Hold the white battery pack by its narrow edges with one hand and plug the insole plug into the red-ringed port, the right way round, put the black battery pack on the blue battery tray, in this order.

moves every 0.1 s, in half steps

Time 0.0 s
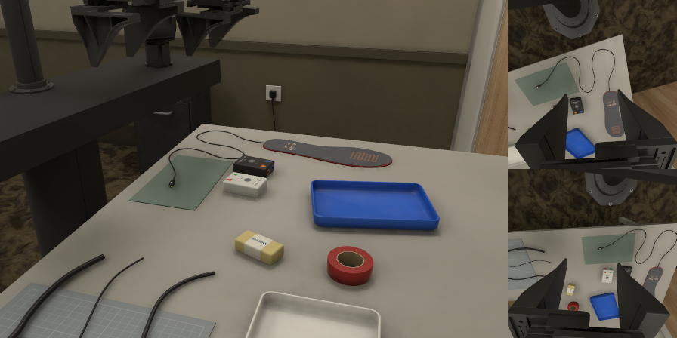C525 R446539425501600499545500589075 L472545472500600499545501589075

R500500500500500500487 L500500500500500500487
R503502490499496498500 L503508490498500497500
R504508475497490492500 L508520474497498492500
R511518454494478489500 L517536450494496485500
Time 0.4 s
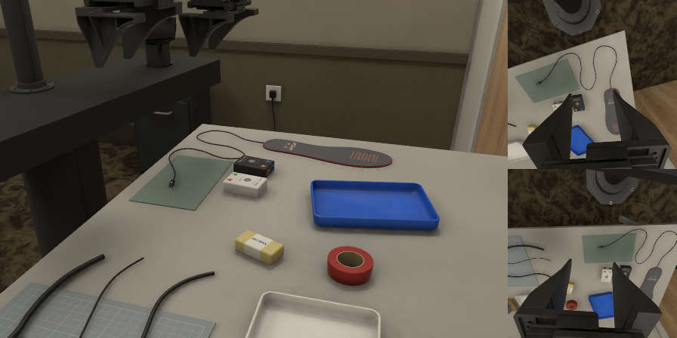C525 R447540423503600499541500591062 L473546470502600497545502589062

R517526430494470485500 L525554424489496478500
R525532416495462484500 L529564406485496474500
R527534412497458480500 L531564399483494470500
R527534412497456480500 L530564397483494470500
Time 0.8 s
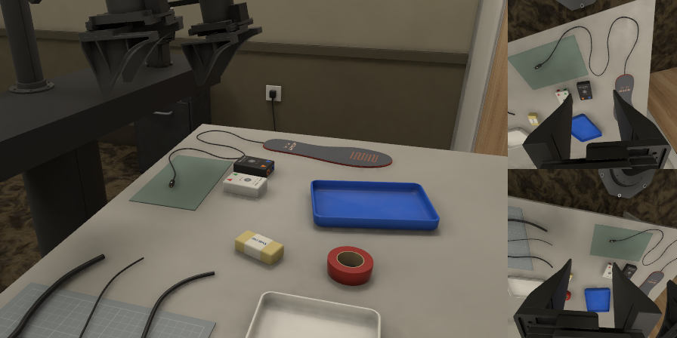C525 R451546410512599498520500598062 L478556455517598489543503590062

R524534412497456480500 L530562394482494469500
R525540411500456480500 L532564393482494469500
R524546412502456483500 L532564393482494469500
R524550412504456485500 L534570396483494470500
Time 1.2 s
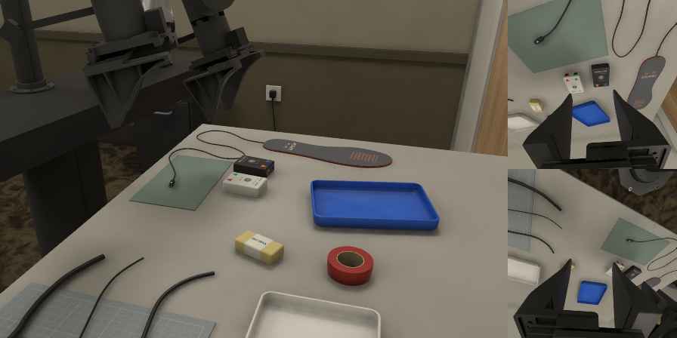C525 R456553395523597502494499600062 L483566438535591480540505591062

R521554414504456485500 L535574401484494469500
R521550422504460485500 L533578420487494472500
R523536430504464485500 L526580445492496476500
R521526444503472488500 L524568462494498482500
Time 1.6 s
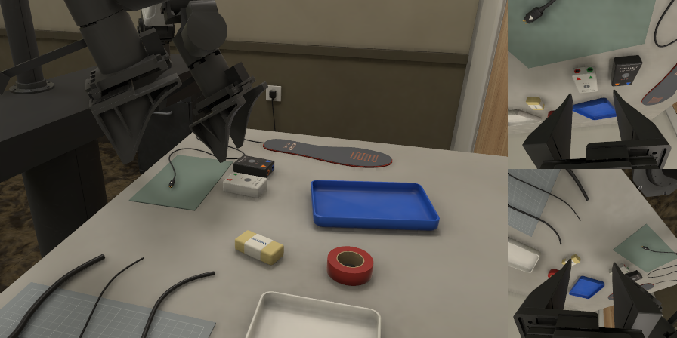C525 R460559382531595509471500596062 L489579426549584475538505592062

R513518460502480493500 L523544470494498489500
R511508474 L516526478495500496500
hold
L504510492499500498500
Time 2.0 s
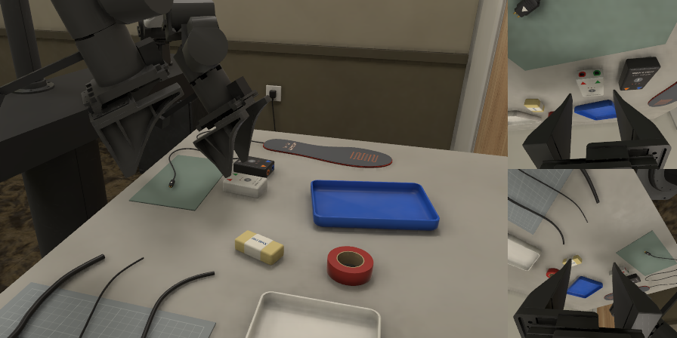C525 R460560378532594512465500594062 L491582423551582473538507592062

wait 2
L510512493
L514516489
L519522486499500498500
L523526488
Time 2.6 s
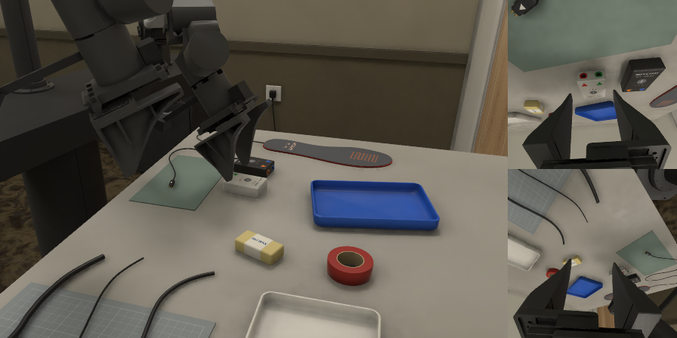C525 R460560378532594512465500594062 L492584422551582473538507592062

L522528489
L517528490499500498500
L511528492
L506526498502500499500
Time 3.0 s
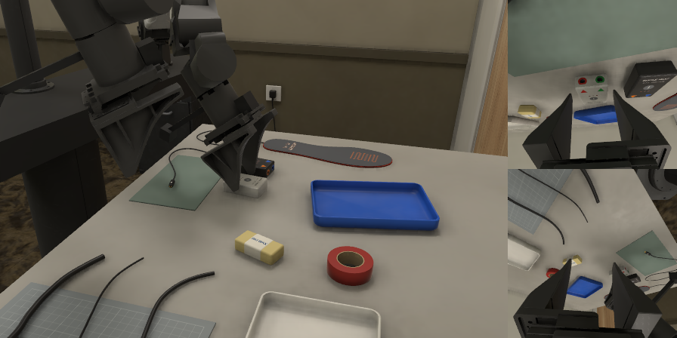C525 R460560378532594512465500594062 L494588421552581473538506592062

L504520499
hold
hold
L506508498499500498460
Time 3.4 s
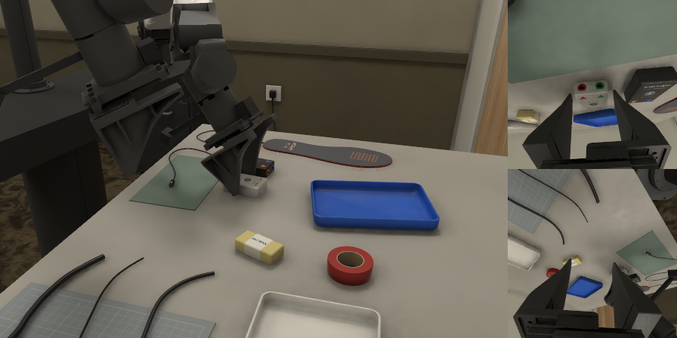C525 R460560378532594512465500594062 L494590422552581474538506592062

L506508498499500498460
L504508499500500500460
L504510502502500499460
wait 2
L504486499500504500500
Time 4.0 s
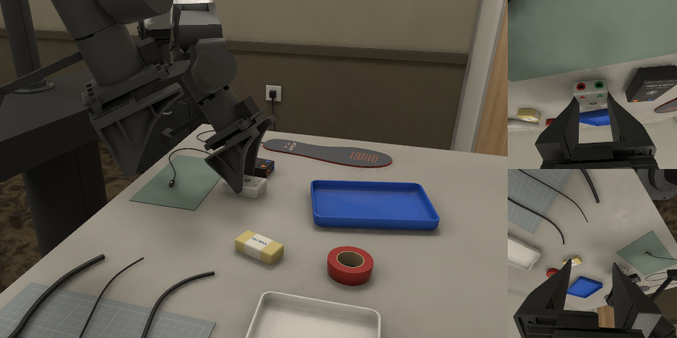C525 R460560378532594512465500594062 L494589421552581473538507592041

L502466496499510498500
L502460493496522498500
L506458488495534496500
L508458484494542495500
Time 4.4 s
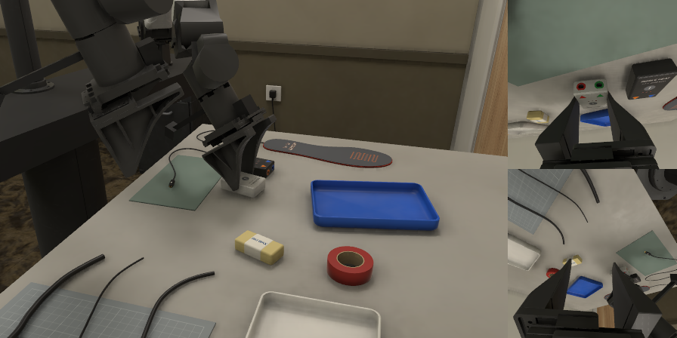C525 R460560378532594512465500594062 L494588421547582467551505586041

L507460480491546494500
L506464481491546494500
L502470483492546493500
L502476483494546495500
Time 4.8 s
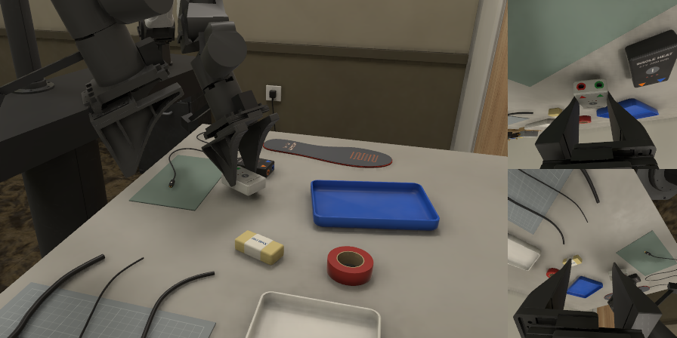C525 R460560378532594512465500594062 L494586420538580454572505569041

L502480486495546494500
L503488488496546495500
L503496490496546495500
L504498489495546496500
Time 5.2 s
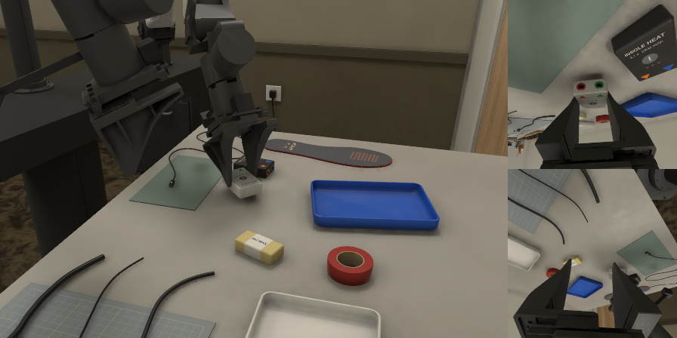C525 R460560378532594512465500594062 L493586418525580446588504546041

L504502489495546496500
L502506493498546497500
L499508496500546497500
L499510496499546498500
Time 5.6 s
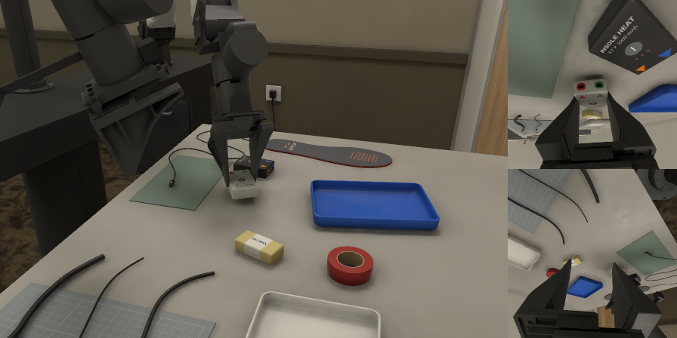C525 R460560378532594512465500594062 L493587418511580440598502521041

L500508493499546498500
L501506494498544497500
R506502495 L501504494496540498500
L501508494497532500500
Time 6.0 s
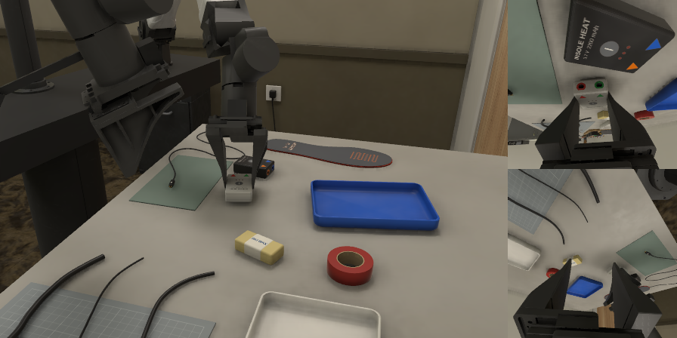C525 R460560378532594512465500594062 L492588418497579439600501496041

L502516496497522500500
L502524499
L500530503500506500500
L499532506
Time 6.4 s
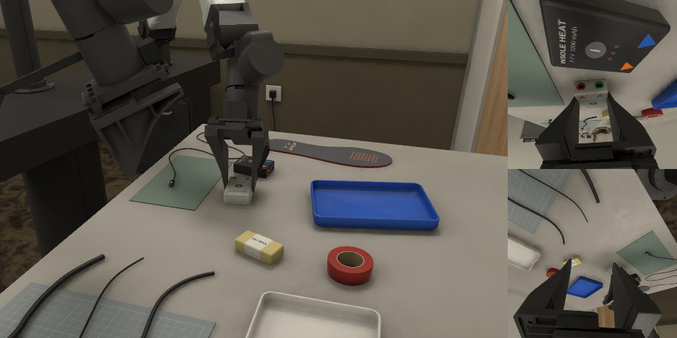C525 R460560378532594512465500594062 L492589417493578438599500489041

hold
hold
hold
L498532511504502502515
hold
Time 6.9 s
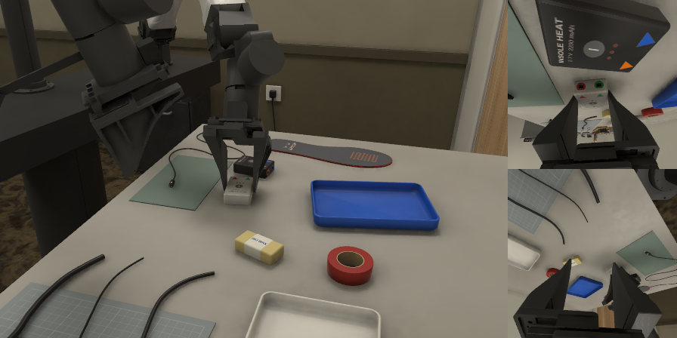C525 R460560378532594512465500594062 L492589417493578437599500488055

hold
hold
R511504502502496496500 L500514507501500502500
R519508508504488495500 L504482499498500501500
R529514518504480492500 L503462500
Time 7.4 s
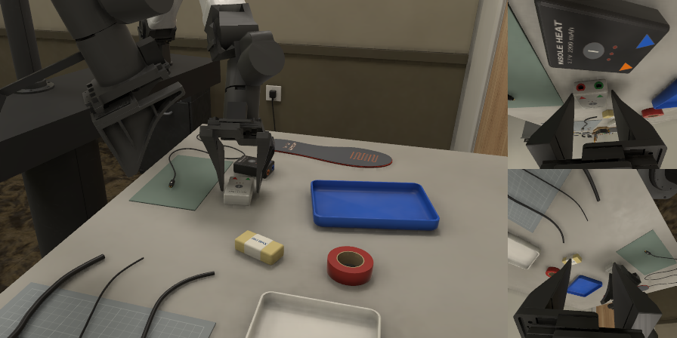C525 R461561379533594513463500593062 L492589417493578437599500488056

R540518527504472489500 L495450506501498502500
R551518537506464485500 L489436506497498500500
R555518543508460484500 L487424502488496497500
R554518545509458486500 L476432508485494496466
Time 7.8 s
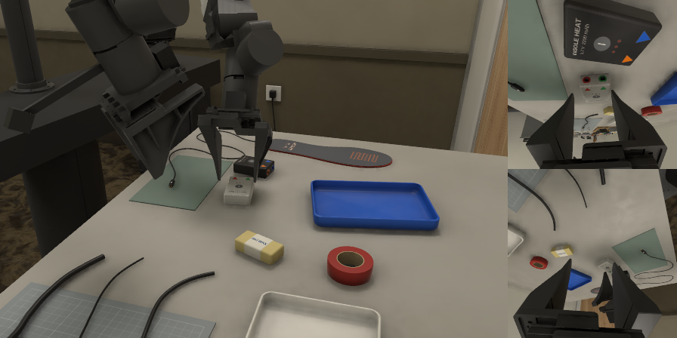C525 R467564384535591523447499585062 L490583419492578438599501489056

R549520545510458487500 L464454515488494497500
R547522545512458489500 L452476523489496498500
R547526542513458490500 L446488528
R547526542514458489500 L444488529493496500500
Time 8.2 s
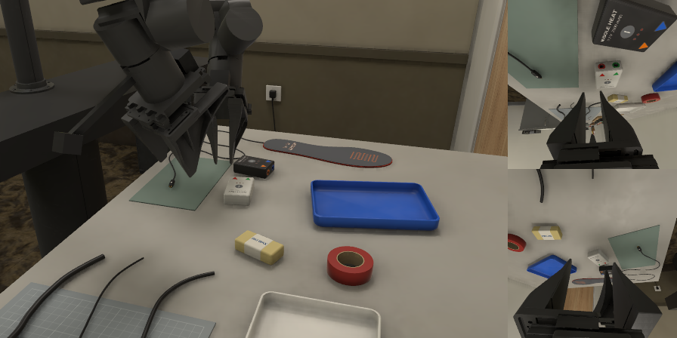C525 R475567391534587536428499570062 L483578423494574433600500492022

R547526545516458491500 L445486524490496500500
R545526546516460491500 L448482521487496500500
R544528545514460492500 L450484520487496500500
R541530544515460494500 L451486522490496500500
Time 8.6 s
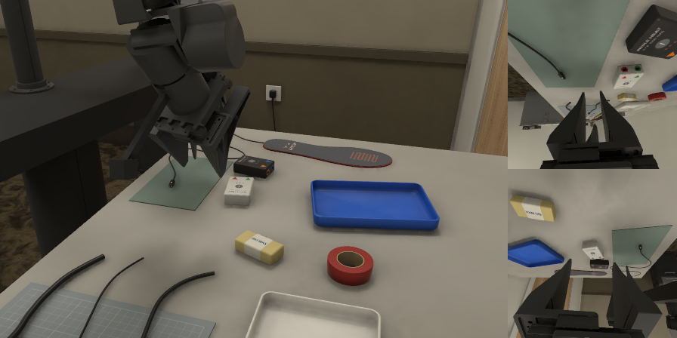C525 R482571398529581551414499551062 L474578427495571430600501494022

R541534544516458495500 L450490523490496500500
R538536544516458495500 L451506522491496502500
R534540545516460495500 L455530517
R525542544518462497500 L465542507496496501500
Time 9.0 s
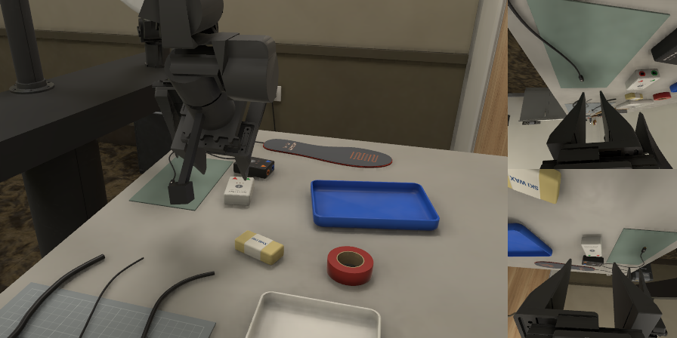C525 R489576404518575563404499529062 L466580431495569428600502496022

R519542538516466498500 L479540496
R510542530513474500500 L490534487496498501500
R504542525 L495528486497498500500
R500536517 L497520490
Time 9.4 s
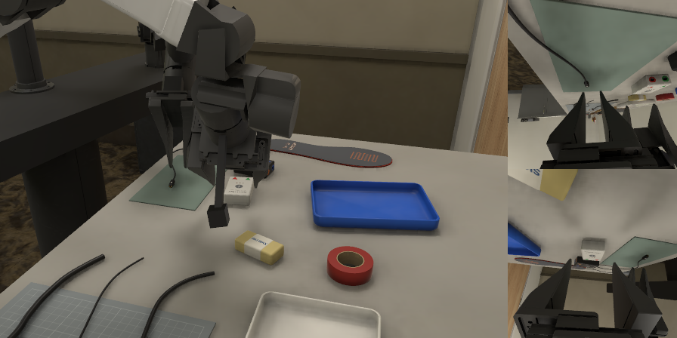C525 R491582409508571570401498514062 L464584429497566425600502497022

R501524512 L497514492500500500500
R502514509
hold
L500498490
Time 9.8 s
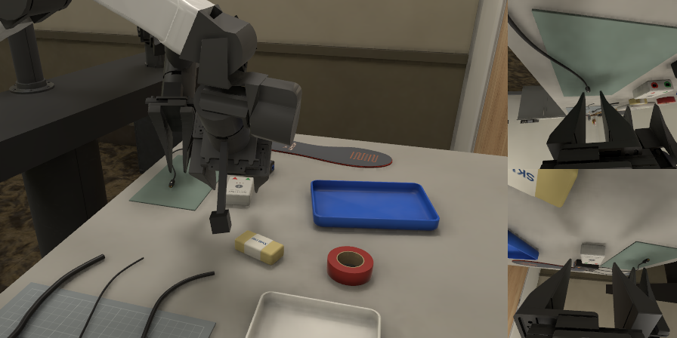C525 R492584409508571570401498513062 L464585429496567425600502497022

R498514514 L497502490
R498520521 L493508488
R499528528 L492510483
R497534532 L492510479
